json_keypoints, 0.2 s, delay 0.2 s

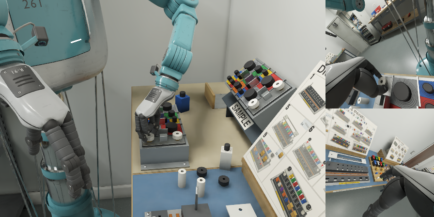R 507 -254 272, 0 0 -100, 100 0 0, 96, tips 15 -12 123, 21 106 124, 4 106 125. L 357 92 84, 0 1 -100, 0 100 1, 10, tips 15 -30 124, 15 -66 125, 7 -44 63. Base. Camera 814 -390 512, -57 68 -46, 77 64 -1
{"right": {"points": [507.2, -253.4, 392.3, 449.2, -253.5, 272.3, 565.2, -253.5, 272.4], "thumb": [15.0, -12.0, 123.1], "index": [21.2, 105.6, 124.3], "middle": [4.0, 106.3, 125.3]}, "left": {"points": [356.7, 90.9, 204.3, 356.8, 107.2, 84.4, 356.8, 77.1, 84.1], "thumb": [15.2, -29.8, 124.1], "index": [14.9, -65.7, 124.8], "middle": [6.6, -44.2, 63.1]}, "base": [0.0, 0.0, 0.000]}

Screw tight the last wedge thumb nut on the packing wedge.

{"right": {"points": [507.5, -253.4, 392.3, 449.5, -253.4, 272.3, 565.5, -253.4, 272.3]}, "left": {"points": [356.6, 89.8, 204.3, 363.1, 97.5, 84.3, 348.6, 83.8, 84.3], "thumb": [16.4, -45.1, 119.4], "index": [17.2, -50.5, 120.2], "middle": [6.6, -44.3, 63.1]}}
